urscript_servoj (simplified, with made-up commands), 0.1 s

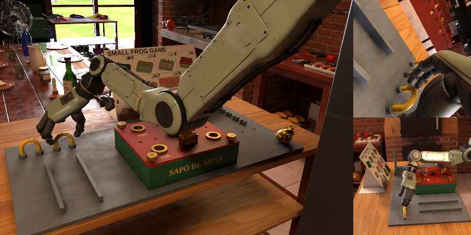R joints -24 35 64 34 -73 -90, 675 385 62, 38 9 -92, -24 97 0, 63, tips 20 16 148, 31 97 150, 8 99 150, -14 48 80. Torso joints 791. Base. Camera -288 308 522, 88 -27 -39, -28 -96 3
servoj([-0.4228, 0.6154, 1.1131, 0.5909, -1.2733, -1.5664])
rq_move(116)
set_thumb([0.020, 0.016, 0.148])
set_index([0.031, 0.097, 0.150])
set_middle([0.008, 0.099, 0.150])
set_ring([-0.014, 0.048, 0.080])
set_torso([0.791])
set_base([0.000, 0.000, 0.0000])

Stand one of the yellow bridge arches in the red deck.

servoj([-0.4230, 0.6130, 1.0900, 0.5961, -1.2514, -1.5824])
rq_move(134)
set_thumb([0.020, 0.019, 0.148])
set_index([0.031, 0.092, 0.150])
set_middle([0.008, 0.094, 0.150])
